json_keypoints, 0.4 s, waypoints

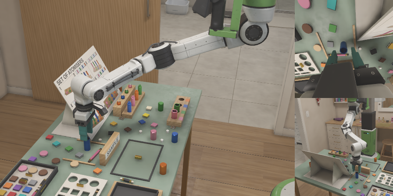R 904 340 879, 0 0 -100, 7 -100 0, 46. Base. Camera 258 1530 1804, 27 -83 -49, -95 -32 2
{"arm": {"points": [903.4, 340.8, 998.6, 901.5, 373.4, 878.4, 905.8, 307.2, 878.7]}, "base": [0.0, 0.0, 0.000]}

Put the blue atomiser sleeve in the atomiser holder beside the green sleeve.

{"arm": {"points": [903.5, 341.4, 967.4, 901.7, 374.0, 847.2, 906.0, 307.8, 847.5]}, "base": [0.1, 0.0, 0.000]}
